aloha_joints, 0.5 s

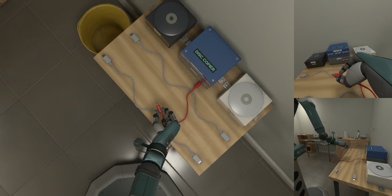R joints 89 23 139 -40 63, 105 -510 121, 55 -53 -65, -70 -71 0, 1, tips 16 36 124, 17 58 125, 7 45 63. Torso joints 587. Base. Camera 123 -421 1373, 3 -9 -100, -91 -41 1
[1.554, 0.393, 2.427, -0.704, 1.100, 0.01, 0.016, 0.036, 0.124, 0.017, 0.058, 0.125, 0.007, 0.045, 0.063, 0.587, 0.000, 0.000, 0.000]

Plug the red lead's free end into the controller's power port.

[1.554, 0.393, 2.426, -0.703, 1.099, 0.00, 0.017, 0.044, 0.121, 0.017, 0.049, 0.122, 0.007, 0.045, 0.063, 0.587, 0.110, -0.009, -0.178]
